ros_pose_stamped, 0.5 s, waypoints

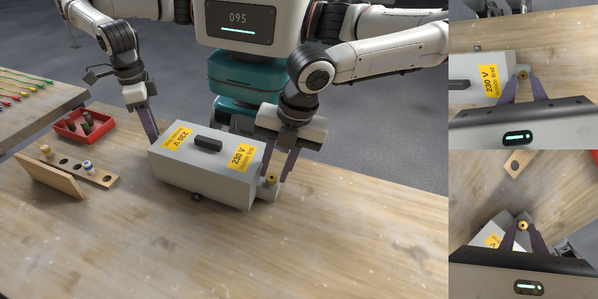R 429 -119 87, 0 11 -99, -76 -65 -7, 34. L 417 217 86, 1 -11 -99, -13 99 -11, 34. Base. Camera 807 294 521, -65 -34 -68, -45 89 -2
right_pose: {position: {x: 0.4291, y: -0.1192, z: 0.0868}, orientation: {x: -0.908, y: 0.415, z: 0.025, w: 0.051}}
right_gripper: {position: 0.0337}
left_pose: {position: {x: 0.4166, y: 0.2167, z: 0.0864}, orientation: {x: 0.063, y: -0.997, z: 0.054, w: 0.000}}
left_gripper: {position: 0.0342}
base: {forward: 0.0000, left: 0.0000, turn_left: 0.000}

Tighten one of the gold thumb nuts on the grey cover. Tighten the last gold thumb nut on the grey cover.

right_pose: {position: {x: 0.4291, y: -0.1196, z: 0.0868}, orientation: {x: -0.993, y: -0.104, z: -0.006, w: 0.054}}
left_pose: {position: {x: 0.4165, y: 0.2161, z: 0.0860}, orientation: {x: 0.554, y: -0.831, z: 0.045, w: 0.029}}
